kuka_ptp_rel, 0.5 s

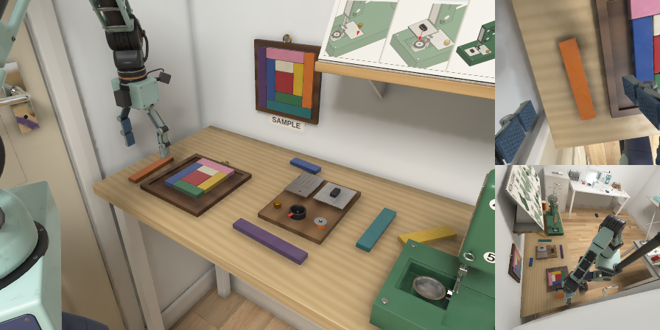R joints -44 39 18 102 -16 42 38, 297 426 830, 0 1 -100, 53 -85 -1, 118. Torso joints 311. Base. Camera 202 -432 1248, 35 79 -51, 91 -42 -3

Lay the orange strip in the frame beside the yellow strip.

PTP_REL {A1 -0.29, A2 0.92, A3 -0.45, A4 -0.26, A5 -0.32, A6 -0.34, A7 0.19}
GRIP(47.9)
